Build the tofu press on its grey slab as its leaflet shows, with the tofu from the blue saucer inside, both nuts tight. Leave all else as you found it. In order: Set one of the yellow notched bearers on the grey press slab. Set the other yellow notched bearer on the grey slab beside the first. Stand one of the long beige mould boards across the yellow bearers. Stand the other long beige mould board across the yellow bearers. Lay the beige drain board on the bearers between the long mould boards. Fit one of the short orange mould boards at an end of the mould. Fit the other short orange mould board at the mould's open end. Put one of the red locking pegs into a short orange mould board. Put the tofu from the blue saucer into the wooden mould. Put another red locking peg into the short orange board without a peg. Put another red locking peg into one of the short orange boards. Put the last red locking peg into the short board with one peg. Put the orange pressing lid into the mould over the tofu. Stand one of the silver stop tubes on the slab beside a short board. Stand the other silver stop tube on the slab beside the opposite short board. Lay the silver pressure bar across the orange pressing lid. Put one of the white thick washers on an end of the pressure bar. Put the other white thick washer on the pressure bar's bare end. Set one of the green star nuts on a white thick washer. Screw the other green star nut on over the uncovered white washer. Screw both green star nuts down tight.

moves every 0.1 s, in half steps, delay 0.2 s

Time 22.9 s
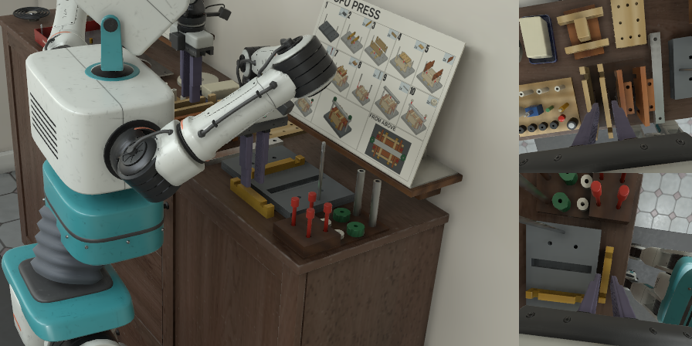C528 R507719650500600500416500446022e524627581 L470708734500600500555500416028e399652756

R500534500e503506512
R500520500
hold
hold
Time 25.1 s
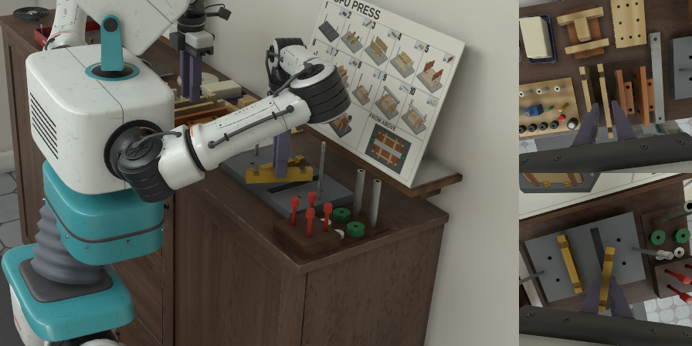C528 R524717658499600500526500403017e532639582 L470708734500600500555500416028e399652756

R518504512501474498500e499502511
R505502505
hold
hold
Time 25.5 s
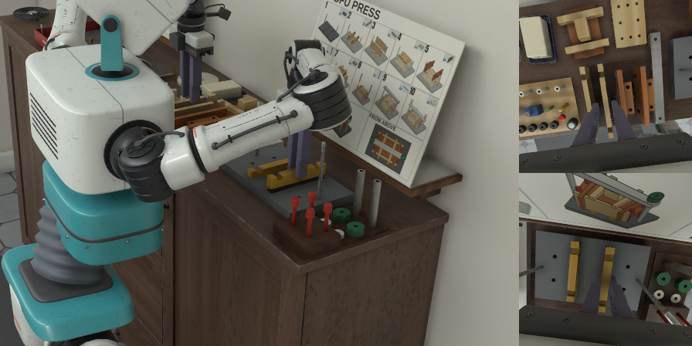C528 R531719662500600500554500416017e533644587 L470708734500600500555500416028e399652756

R500504500 L499512498
R500508500498500499500 L499526498
R500512500 L500536500
R500512500 L500540500
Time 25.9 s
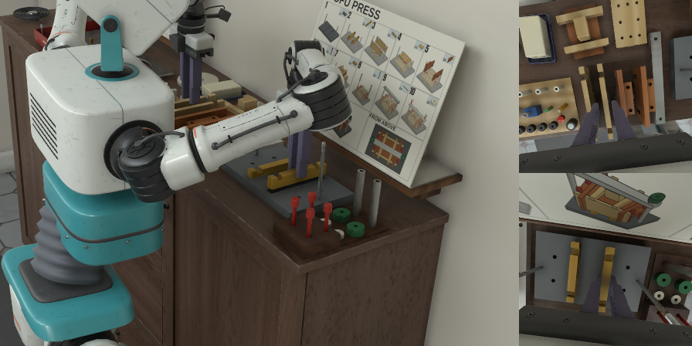C528 R532719662500600500554500416017e533644587 L470709734500600500555500416028e399653756

R500510500 L500536500
R500510500 L500528500500500500472
R500512500 L500516500
R500512500501500502513
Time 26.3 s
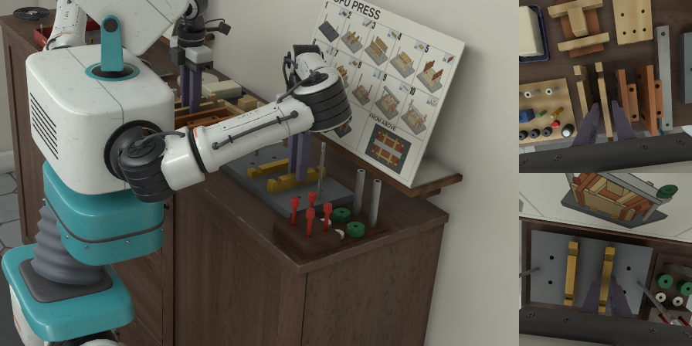C528 R532722662501600499554499416017e533645588 L470717734500600500555500416028e399655757

L500502500
R500502500
L500500500
hold
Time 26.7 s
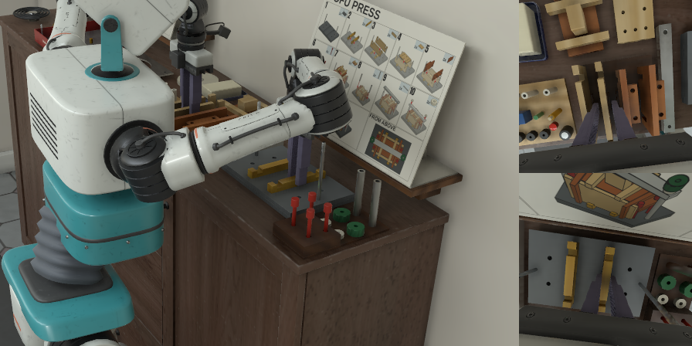C528 R532723662500600500554500416017e534647588 L470719734500600500555500416028e399656757

hold
hold
hold
hold
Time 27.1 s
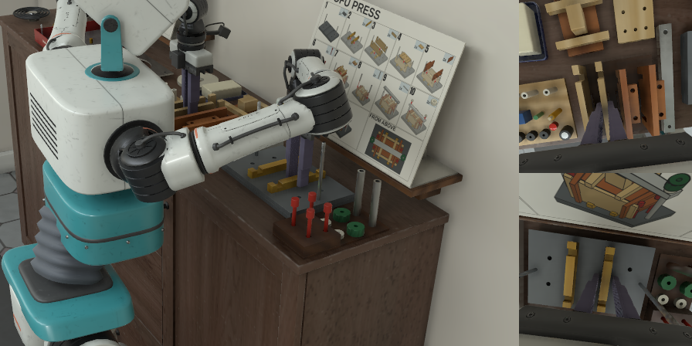C528 R532724662500600500554500416030e534647588 L470719734500600500555500416011e399656757

hold
R500480500 L500478500
R498458492 L499452498500498500500
R486444456 L506420490500488500500
R472444416 L514398477500476500500e527446486
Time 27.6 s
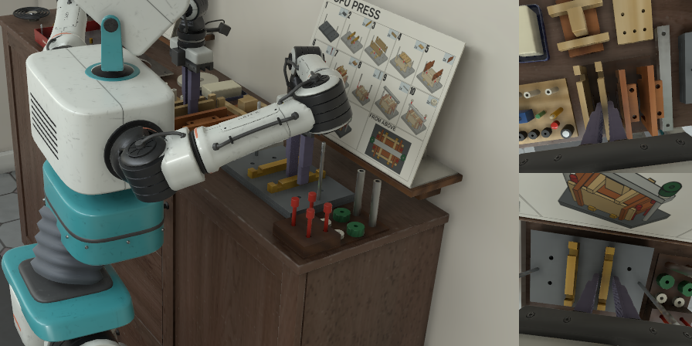C528 R532721662500600500554500416030e534646588 L470716734500600500555500416011e399656757

R473452387 L532400450500462500500
R478464375e484486378 L547420424501450502500
R489472370e477500374 L559454407501444502500
R501476369e471516373 L565480397499440498500
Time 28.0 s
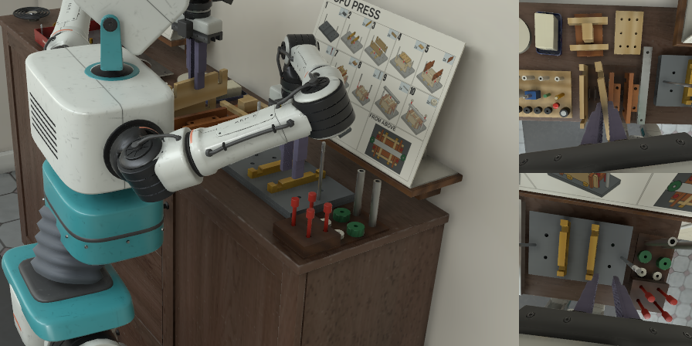C528 R527710643500600501555500416030e533641572 L475696726500600500572500431011e405646755

R518478370e466530379 L566500394499440498500
R531480379e464536394 L568512394498440499500
R535486409e471532425 L568526394498442499500
R532494443e482520459 L566534396498442499500
